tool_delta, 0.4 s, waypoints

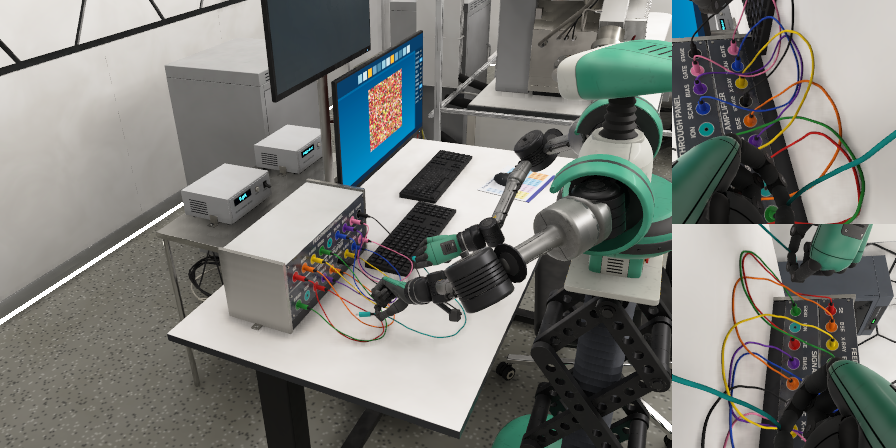R 178 951 1473, -51 65 56, -82 -18 -54, 0, tips 17 39 107, 19 51 108, 7 45 63, -10 43 56, -22 41 51. L 36 957 1266, -79 61 -8, 7 -4 -100, 0, tips 18 -39 107, 20 -51 108, 7 -45 63, -10 -43 56, -22 -42 51. Base. Camera 1031, -3 48 88, 100 6 0

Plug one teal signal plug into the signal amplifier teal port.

R484593554458502477500t501508496i501493496m500500500r500500500l501500501 L469444550537491527501t501492496i501507495m500500500r500500500l500500500 B500500500
